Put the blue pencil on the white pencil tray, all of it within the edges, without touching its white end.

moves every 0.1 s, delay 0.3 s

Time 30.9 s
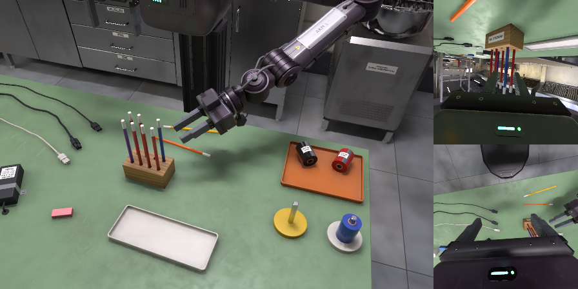C545 R438600453500600500593500464110e401513526 L477641402415536460543500410035e592585471

L500499501
L499498502
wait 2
L498500500
L490505496
L481509492
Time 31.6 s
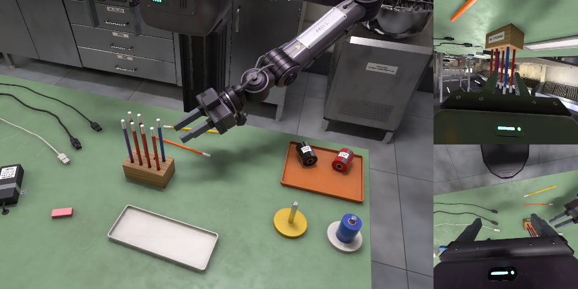C545 R437600453500600500593500464110e401513526 L477641402416536460543500410035e592585471

L478509491
L481507493
L487504496
L493502499
hold
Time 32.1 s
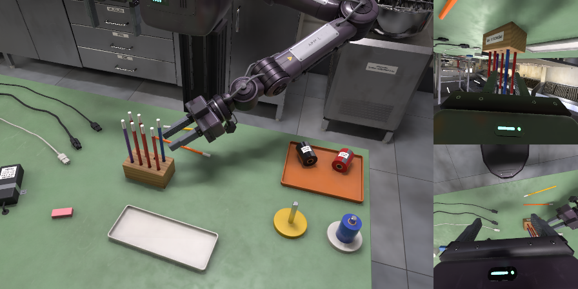C545 R437601453500600500593500464110e401513526 L469644398416536460543500410035e589597467

hold
L500499501500500500465
L499499501
hold
hold
hold
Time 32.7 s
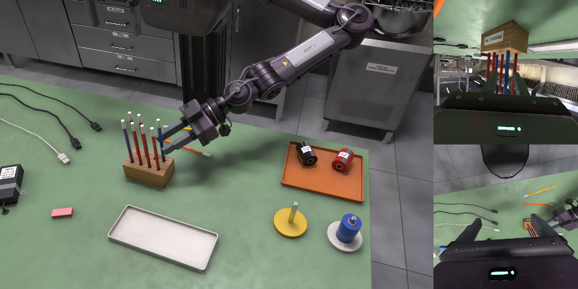C545 R438600453500600500593500464110e401513526 L466645397416536460543500410035e587602465

hold
hold
hold
L500487502
L500475502
L500466501
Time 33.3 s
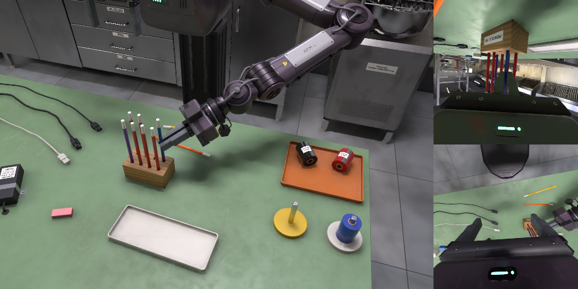C545 R438600453500600500593500464110e401513526 L466645397416536460543500410006e586602465

L499464501
L499477501
L500492501
hold
hold
